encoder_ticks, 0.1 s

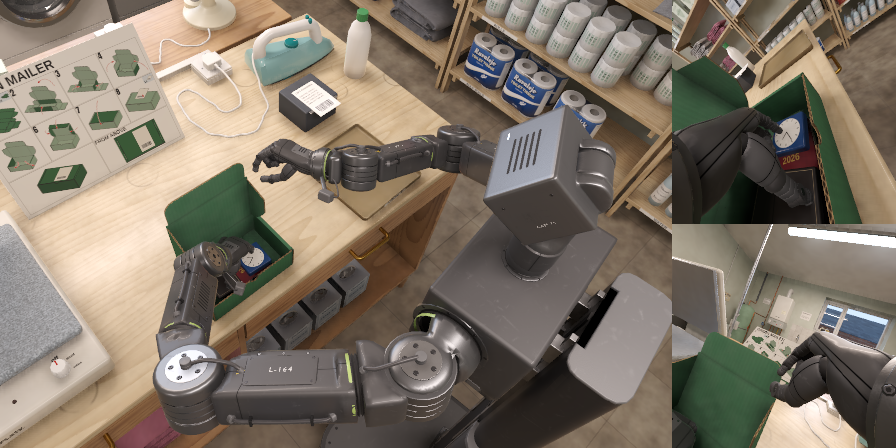R joints 54 27 -63 119 1 -64 79, 549 37 1110, 52 47 -72, 79 5 60, 4, tips 13 26 103, 14 50 104, 5 37 62, -8 34 55, -18 33 49. L joints 80 47 -107 90 117 -33 -51, 519 136 897, 2 -6 -100, -27 96 -7, 57, tips 13 9 103, 13 -85 105, 5 -37 62, -8 -34 55, -18 -33 50. Torso joints 776. Base. Camera 49 502 1945, 31 -47 -83, -76 -65 9
2663,2359,1330,3406,2064,1325,2951,4,13,26,103,14,50,104,5,37,62,-8,34,55,-18,33,49,2962,2581,829,3076,3374,1670,1462,57,13,9,103,13,-85,105,5,-37,62,-8,-34,55,-18,-33,50,776,0,0,2048

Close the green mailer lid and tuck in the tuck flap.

2687,2353,1337,3371,2057,1349,2947,15,13,20,105,13,59,105,5,37,63,-8,33,56,-18,33,51,2956,2579,828,3070,3375,1670,1456,42,12,6,104,14,-76,107,5,-37,63,-8,-34,55,-17,-33,50,775,0,0,2048
